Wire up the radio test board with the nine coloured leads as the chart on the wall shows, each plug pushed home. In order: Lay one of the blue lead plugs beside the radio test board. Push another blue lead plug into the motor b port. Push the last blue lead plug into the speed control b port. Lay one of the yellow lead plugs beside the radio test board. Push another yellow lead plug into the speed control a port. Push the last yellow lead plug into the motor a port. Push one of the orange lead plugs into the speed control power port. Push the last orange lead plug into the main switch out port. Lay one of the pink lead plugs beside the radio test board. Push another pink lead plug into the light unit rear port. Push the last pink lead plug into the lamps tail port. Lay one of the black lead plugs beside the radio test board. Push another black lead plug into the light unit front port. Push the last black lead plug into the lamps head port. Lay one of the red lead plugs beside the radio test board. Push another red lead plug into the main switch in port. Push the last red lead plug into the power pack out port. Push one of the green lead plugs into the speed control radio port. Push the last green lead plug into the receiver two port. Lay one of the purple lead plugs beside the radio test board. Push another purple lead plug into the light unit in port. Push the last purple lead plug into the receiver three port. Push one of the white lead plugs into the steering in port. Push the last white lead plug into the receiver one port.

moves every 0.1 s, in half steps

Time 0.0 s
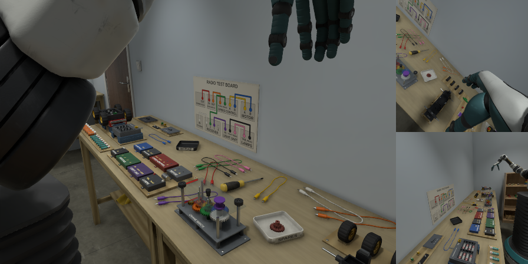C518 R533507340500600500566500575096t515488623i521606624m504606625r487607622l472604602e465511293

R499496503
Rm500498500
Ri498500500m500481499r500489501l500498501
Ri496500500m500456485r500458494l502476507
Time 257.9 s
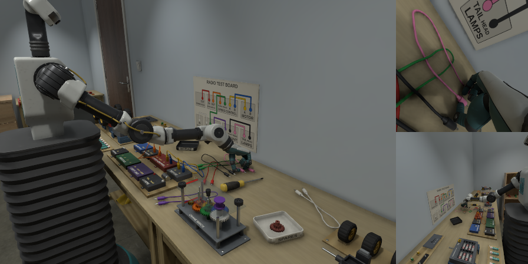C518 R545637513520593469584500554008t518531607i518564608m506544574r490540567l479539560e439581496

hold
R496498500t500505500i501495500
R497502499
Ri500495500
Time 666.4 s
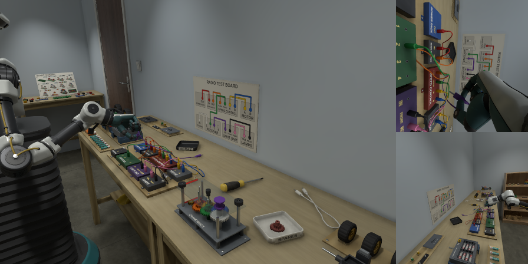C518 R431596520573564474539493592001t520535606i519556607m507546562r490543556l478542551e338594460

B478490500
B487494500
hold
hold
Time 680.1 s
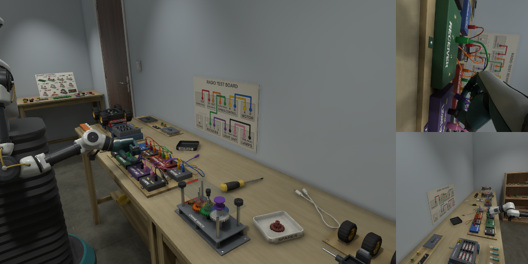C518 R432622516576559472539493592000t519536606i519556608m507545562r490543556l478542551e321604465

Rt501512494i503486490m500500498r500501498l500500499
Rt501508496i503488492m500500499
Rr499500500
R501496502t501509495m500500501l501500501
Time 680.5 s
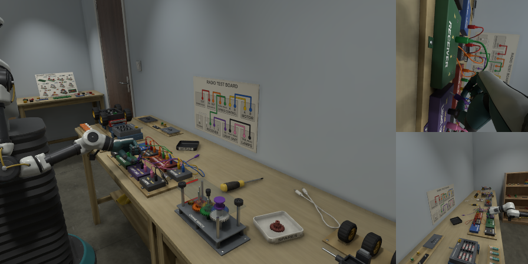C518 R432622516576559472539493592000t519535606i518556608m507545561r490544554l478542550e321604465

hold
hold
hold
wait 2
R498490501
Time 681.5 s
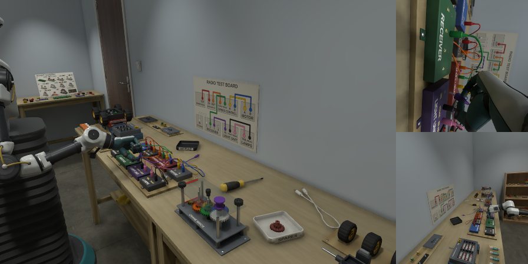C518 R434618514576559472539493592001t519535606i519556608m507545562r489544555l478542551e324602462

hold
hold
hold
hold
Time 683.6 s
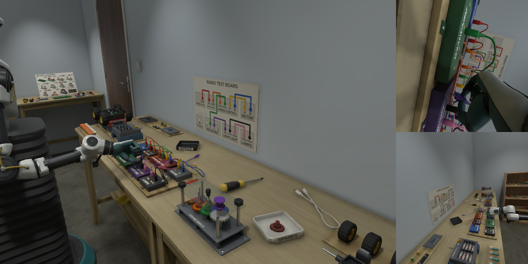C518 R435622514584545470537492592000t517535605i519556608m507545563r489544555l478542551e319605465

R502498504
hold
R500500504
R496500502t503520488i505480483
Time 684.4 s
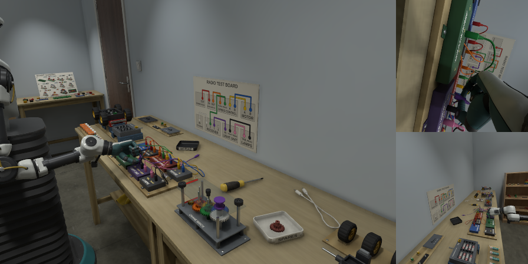C518 R434622515584545470537492592000t518536606i519556608m507545563r489544555l478542551e318605465

R491498504505500515500t502517490i504482485m500500499
R493496508506500522500t503519488i505480483
R492496511507500523500t503522486i506478481
R493496508506500517500m500500501
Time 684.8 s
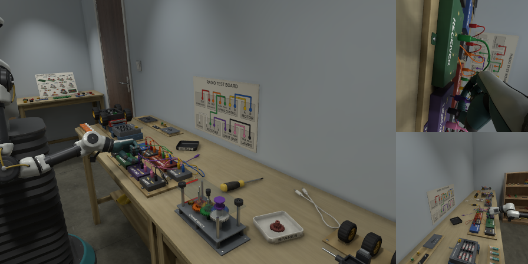C518 R433622516577557472538493592000t517536606i519556608m507545562r489544555l478542551e321605465

R494498505
hold
hold
hold
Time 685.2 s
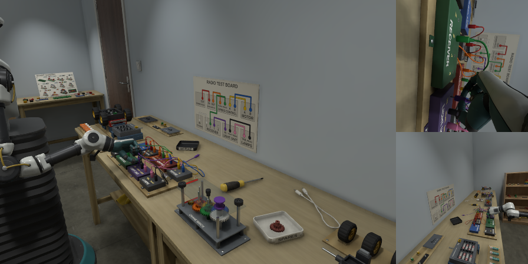C518 R432622516576558472539493592000t516536606i518556608m507545563r489544555l478542551e321604465

hold
hold
R493498503500500500500
R490502503499500498500
R490506503498500496500
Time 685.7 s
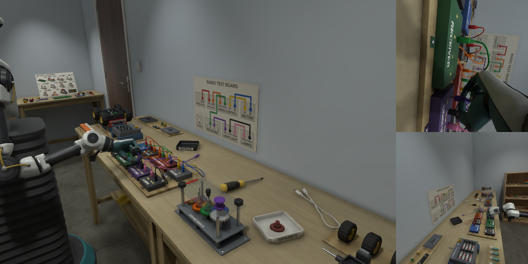C518 R432623516577557472538493592000t516536606i518556608m507546563r489544555l478542551e321605465

R492510502498500496500
R494508501
hold
R496502500500500500500
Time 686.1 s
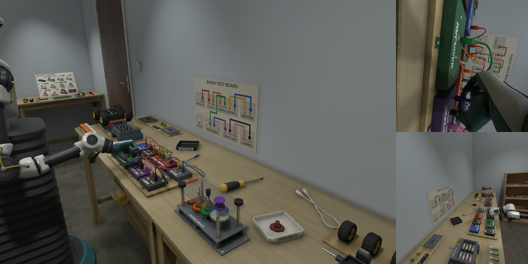C518 R432624516578556472538493592000t516536606i518556608m507546563r489544555l478542551e319605466

hold
hold
hold
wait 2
R496504500
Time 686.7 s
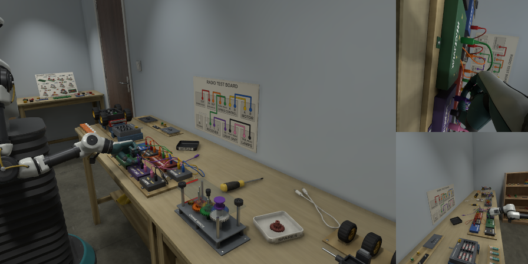C518 R432624516578555472538493592000t516536606i518557608m507546563r489544555l478542551e319605466

R496508500
R496514497
R497522495
R497520493
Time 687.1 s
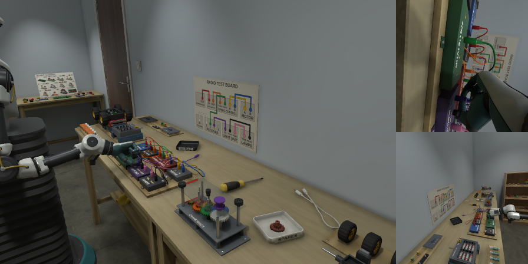C518 R432625516579555472538492592000t516536606i518557608m507546563r489544555l478542551e319605466

hold
R496512495
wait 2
R495508498
R495502498
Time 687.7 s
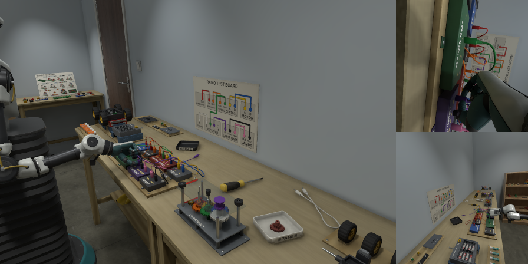C518 R432625516579555472538492592000t516536606i518557608m507546563r489544555l478542551e319605466

R496498500t506522485
R494492501
hold
hold
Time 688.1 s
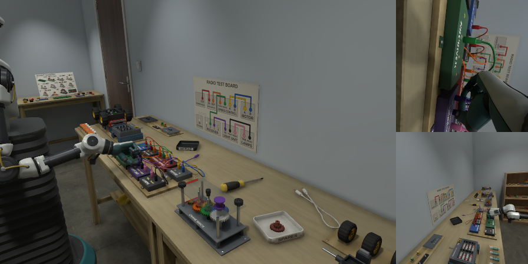C518 R432625516578556472538493592000t517536606i518557608m507546563r489544555l478542551e319605466

R494498501
R494504501
hold
hold
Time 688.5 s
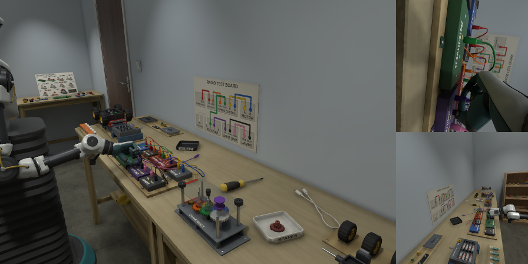C518 R432625516579555472538493592000t517536606i518557608m507546563r489544555l478542551e319605466

Rt504517490i504482486
R496500500t501506497i501493496
Rt500499500i500501500
R496500500t500496500i500503500
Rt500494502i499505500
Rt500494500i499506499m500499505r500498504l501499504
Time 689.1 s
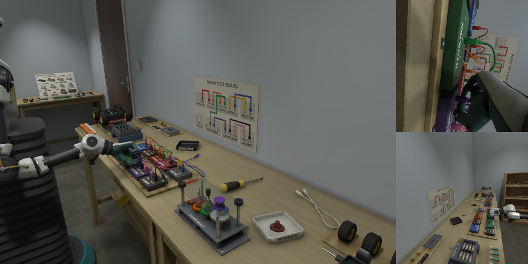C518 R431625516578556472538493592004t517533606i518560609m507546563r489544555l478542551e319605466

Rt501498500m500498507r501497506l501499503
Ri500502499m500498507r501498507l501498505
R489488505i500499500m500500506l500499502
R474474510i500499500r500501503l500500502
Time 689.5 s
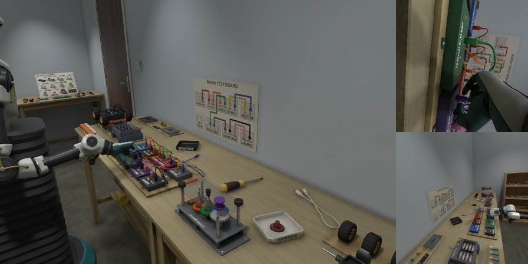C518 R431625516578556472538493592009t517530607i518564607m507543571r490541563l478539556e318605466

R468454517m500500503r500500502l500500502
R476434520500502500500r500500502
R494414520502504499500
R510398522r500499501l501500502
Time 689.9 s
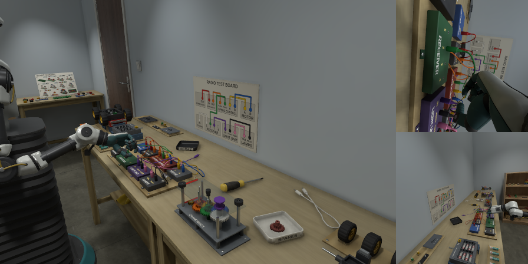C518 R427613519578556471539492592008t518530607i518564608m507543574r490541565l478539557e318606468

R526392521506506504500r500499501
R536398516513510509500
R546414509526520517500
R555432503539530521500
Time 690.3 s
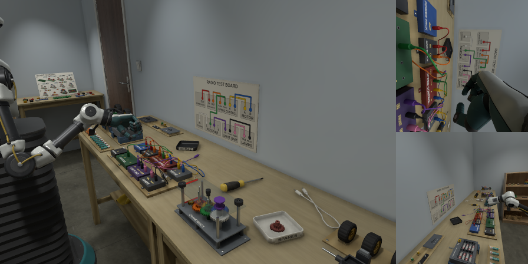C518 R433594522572563471546486588008t518530607i518564608m507543574r490540566l479539559e334604472

R556450497547538524500
R556462493550542525500
R553472490550544525500
R550480489551544522500
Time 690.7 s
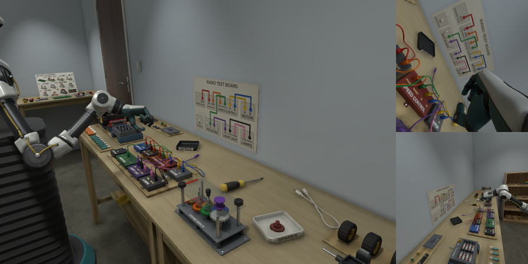C518 R444587521552583478572471564008t518530607i518564608m507543574r490540566l479539559e349597476

R548486488550546521500
R547490486549546519500
R546492485549546519500
R544494486550546516500
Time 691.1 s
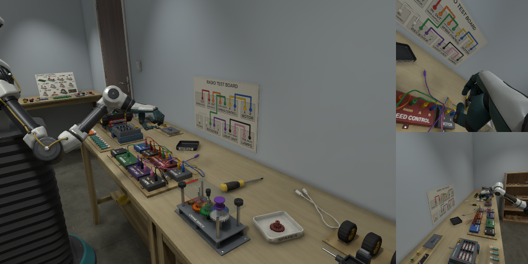C518 R454586519535594495591468527008t518530607i518564608m507543574r490540566l479539559e358592479

R543496484550550516500
R541496485547550515500
R541496485546550513500
R540496485547550511500
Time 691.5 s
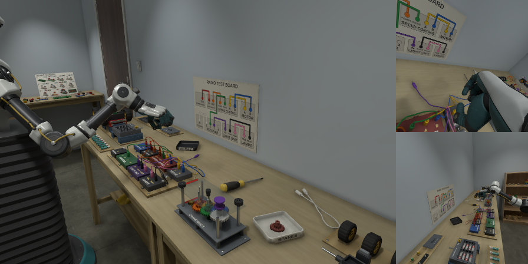C518 R462586516526595517596476485008t518530607i518564608m507543574r490540566l479539559e363588482

R538496486545548512500
R534496488542546509500
R530498488537540507500
R523498491529534506500
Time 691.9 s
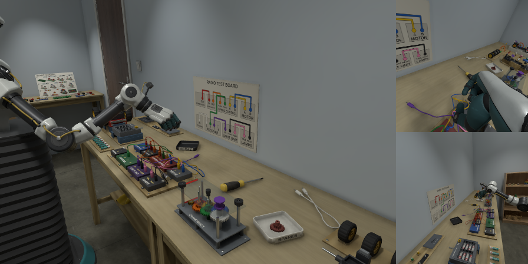C518 R470586515528590535588491453008t518530607i518564608m507543574r490540566l479539559e367585486

R514496493520524504500
R505496497510512502500
R500496500503504501500
hold
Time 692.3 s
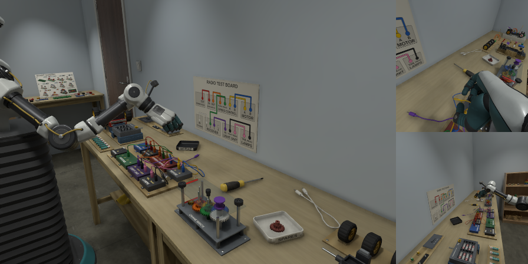C518 R473586514531586542581500441008t518530607i518564608m507543574r490540566l479539559e369583487

R496496502
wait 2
R496496500
R494496501
hold
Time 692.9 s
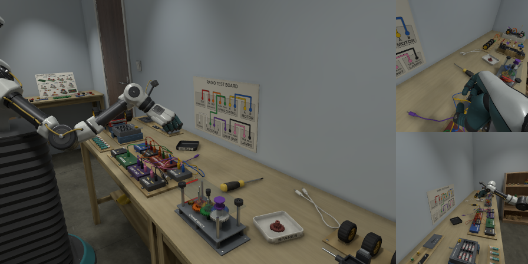C518 R472586514530586541581500441008t518530607i518564608m507543574r490540566l479539559e369584487

hold
hold
B502501500
B510506500
B520512500
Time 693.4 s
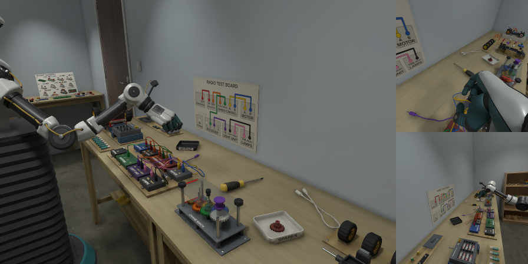C518 R473586514531586542581500441008t518530607i518564608m507543574r490540566l479539559e370584489

B530518501
B537522501
B541525501
B541525501
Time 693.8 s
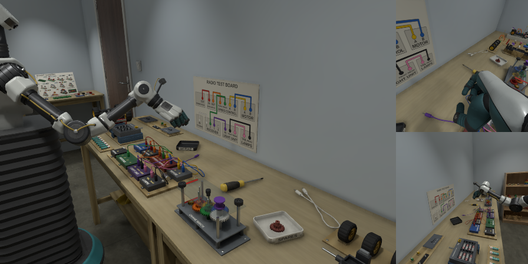C518 R479586529530586541581500441008t518530607i518564608m507543574r490540566l479539559e376584505

B538524501
B532520501
B523514500
B514508500
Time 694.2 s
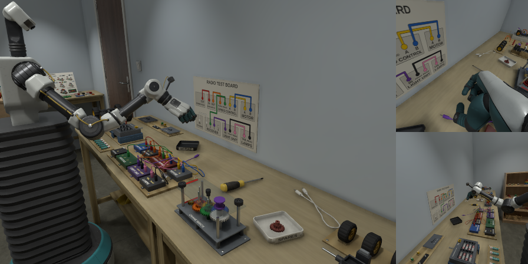C518 R487586547530586541581500441008t518530607i518564608m507543574r490540566l479539559e383584519

hold
hold
hold
hold
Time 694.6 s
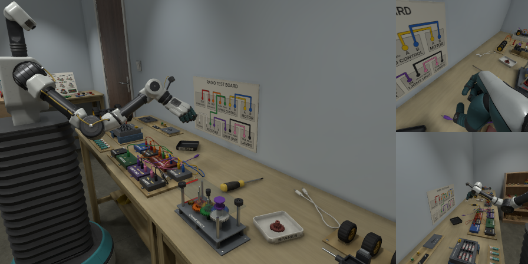C518 R487586547530586542581500441008t518530607i518564608m507543574r490540566l479539559e383584520

R500496509
hold
hold
hold
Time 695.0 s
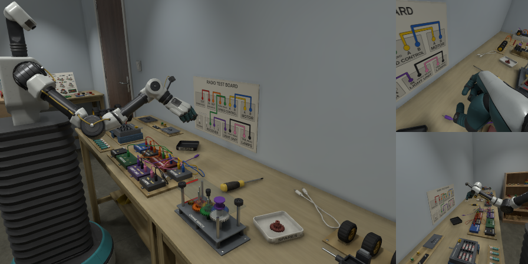C518 R487586548530586541581500441008t518530607i518564608m507543574r490540566l479539559e384583521

hold
R497522499
R498550501
R496582502500502500500
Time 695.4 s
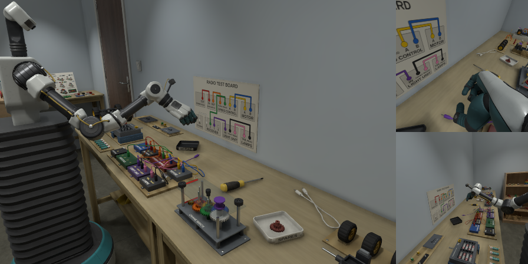C518 R487591548530586541581500441008t518530607i518564608m507543574r490540566l479539559e382585520

R498594501
R497600499
R497600499
R497590499
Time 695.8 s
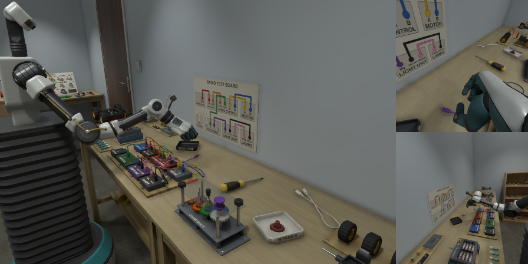C518 R487611548530586541580500440008t518530607i518564608m507543574r490540566l479539559e377591521

R497576499
R497558499
R497544499500498500500
R498524501
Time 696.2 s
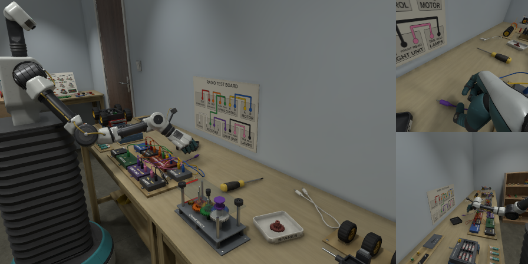C518 R487624548531586541580500440008t518530607i518564608m507543574r490540566l479539559e374593522

hold
hold
hold
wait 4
R510514515
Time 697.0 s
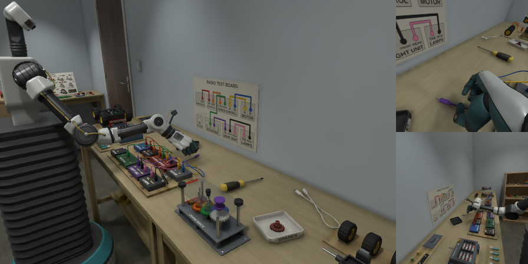C518 R487626548530586542581500441008t518530607i518564608m507543574r490540566l479539559e374593523

R524530531499498498500
R528538540
R525534534501498497500
R513530523
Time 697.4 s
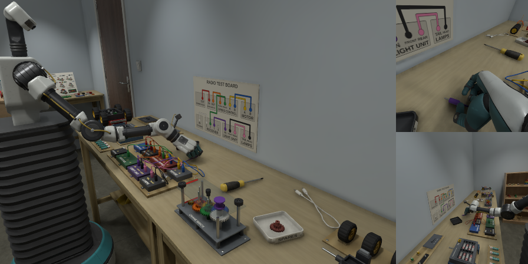C518 R493633554530586542582500442008t518530607i518564608m507543574r490540566l479539559e378590533

R503520507
R499512503500500500500
R500502504
hold
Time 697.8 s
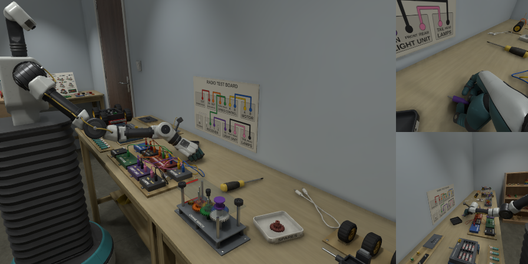C518 R494637555530585542582500443008t518530607i518564608m507543574r490540566l479539559e379589535

R499496503
hold
hold
hold
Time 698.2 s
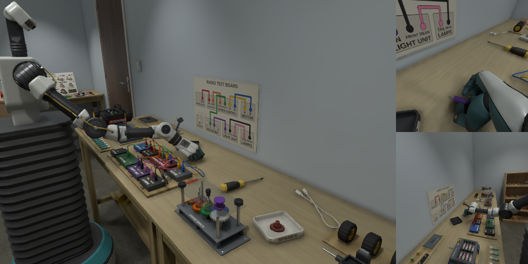C518 R494637556530586542582500442008t518530607i518564608m507543574r490540566l479539559e379589536

hold
hold
R496498502t500502500i500498500
R496502502t500505500i501495500
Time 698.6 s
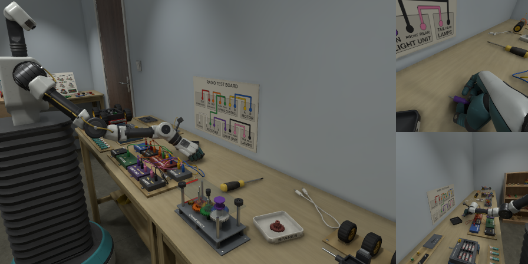C518 R494637556530586542582500442008t518530607i518563608m507543574r490540566l479539559e379589536

hold
R497498499i501495500
Ri500495500
Rt500502498i501495498
